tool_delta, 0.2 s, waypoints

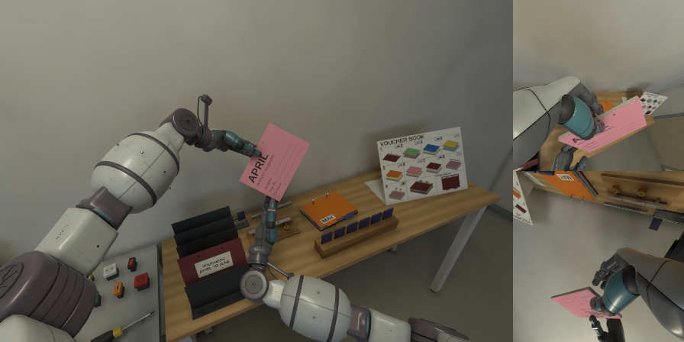R -5 530 602, 23 -85 47, -5 48 88, 26, tips 21 34 153, 34 79 155, 9 81 154. L -41 380 682, 87 47 -14, 11 -46 -88, 3, tips 21 -45 153, 33 -68 155, 9 -69 153. Base. Camera 822, -6 55 83, 99 10 0

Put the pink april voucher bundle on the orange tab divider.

R502500519500500501492t500504500i500494500m500495500 L502502500500500500497t504470487i497515494m499512494 B500500500
